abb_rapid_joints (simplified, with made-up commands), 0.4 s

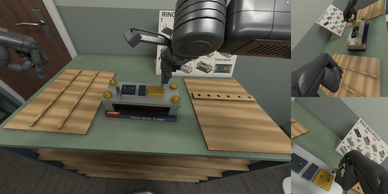R joints 142 34 -98 115 80 -87 87, 523 -99 116, 8 -1 -100, 99 -14 9, 2, tips 18 34 106, 19 56 108, 7 45 63, -10 42 56, -22 41 51. L joints 128 65 -78 96 114 -84 -14, 508 281 153, 0 0 -100, -60 80 0, 0, tips 21 -44 80, 17 -47 124, 6 -43 75, -10 -41 67, -23 -38 60. Torso joints 113. Base. Head -4 30. Camera 226 -6 338, 69 -7 -72, -8 -100 2
T_ROB_R: MoveAbsJ [141.6,34.1,-97.6,114.5,79.7,-87.4,87.4], v10, fine, tool0;
T_ROB_R: g_MoveTo 1.6;
T_ROB_R: Set_thumb [17.7,33.9,106.3];
T_ROB_R: Set_index [18.5,56.2,108.0];
T_ROB_R: Set_middle [6.7,44.8,63.0];
T_ROB_R: Set_ring [-10.0,42.1,56.2];
T_ROB_R: Set_little [-21.8,41.3,50.9];
T_ROB_L: MoveAbsJ [127.8,64.6,-77.6,96.2,114.1,-84.4,-14.4], v10, fine, tool0;
T_ROB_L: g_MoveTo 0.0;
T_ROB_L: Set_thumb [21.1,-44.2,80.2];
T_ROB_L: Set_index [17.3,-46.9,124.2];
T_ROB_L: Set_middle [6.2,-43.5,74.7];
T_ROB_L: Set_ring [-10.4,-40.6,66.5];
T_ROB_L: Set_little [-22.6,-38.4,60.1];
Set_torso [113.1];
Set_base [0.0,0.0,0.0];
Set_head [-4.5,30.1];

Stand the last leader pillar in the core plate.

T_ROB_R: MoveAbsJ [141.4,34.3,-97.7,114.9,79.4,-87.3,87.5], v10, fine, tool0;
T_ROB_R: g_MoveTo 0.0;
T_ROB_R: Set_thumb [18.5,39.6,103.2];
T_ROB_R: Set_index [19.6,49.4,104.4];
T_ROB_R: Set_middle [6.7,44.6,63.3];
T_ROB_R: Set_ring [-10.2,42.3,56.1];
T_ROB_R: Set_little [-21.4,41.3,50.7];
T_ROB_L: Set_thumb [21.1,-44.4,80.2];
T_ROB_L: Set_index [17.0,-48.3,124.6];
T_ROB_L: Set_middle [6.1,-43.3,75.0];
T_ROB_L: Set_ring [-10.1,-40.2,66.8];
T_ROB_L: Set_little [-22.6,-38.5,60.0];
Set_base [0.0,0.1,0.0];
Set_head [-4.4,30.1];
